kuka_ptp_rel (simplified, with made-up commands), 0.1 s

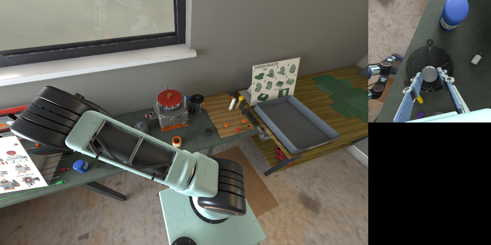R joints -59 57 -22 85 27 43 76, 429 399 836, 0 0 -100, 76 65 0, 47. Torso joints 410. Base. Camera -9 111 1538, 57 -20 -79, -33 -94 0

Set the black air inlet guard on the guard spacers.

PTP_REL {A1 -0.45, A2 -2.29, A3 -0.74, A4 0.51, A5 -0.80, A6 1.79, A7 0.41}
GRIP(37.3)
